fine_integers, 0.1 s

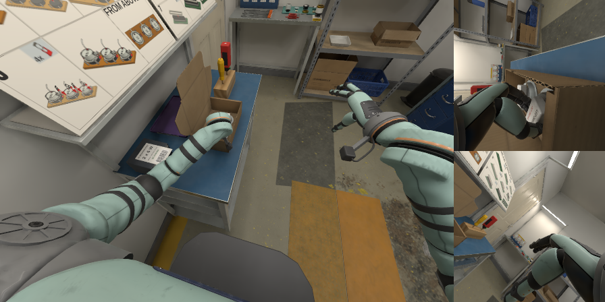R 528 -152 266, 60 21 -77, 72 26 64, 81, tips 13 -10 103, 18 89 104, 3 90 105. L 583 209 41, 16 54 -83, -96 29 0, 30, tips 13 -15 105, 17 -56 105, 4 -59 105. Base. Camera 141 21 563, 53 19 -82, 27 -96 -4
52788,-15224,26551,15160,21510,7785,8060,1273,-1038,10330,1778,8912,10423,345,8962,10523,58278,20927,4145,-15679,21070,4817,3036,1320,-1452,10455,1743,-5635,10537,405,-5860,10507,0,0,0

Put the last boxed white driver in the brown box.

52779,-15214,26559,15154,21514,7762,8060,1259,-1023,10334,1785,8896,10429,337,8945,10527,58272,20932,4144,-15679,21071,4824,1527,1420,-2352,10355,1743,-5035,10437,405,-5560,10407,-1,7,0
